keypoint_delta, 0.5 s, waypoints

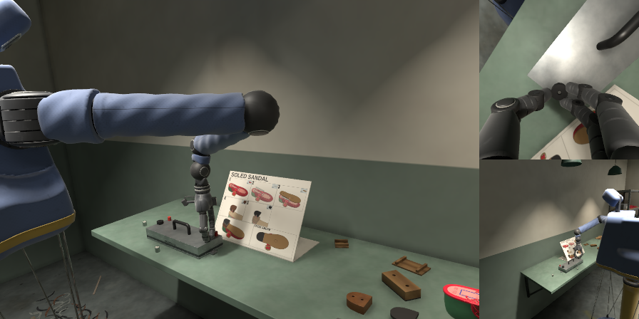R -173 547 1256, 0 100 0, 7 0 100, 18, tips 0 -24 176, 15 20 178, -15 12 178. Base. Camera 620, -2 20 98, 100 8 0

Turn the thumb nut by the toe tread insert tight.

R498498500499499493501499508t500496499i500504499m500503499 B500500500
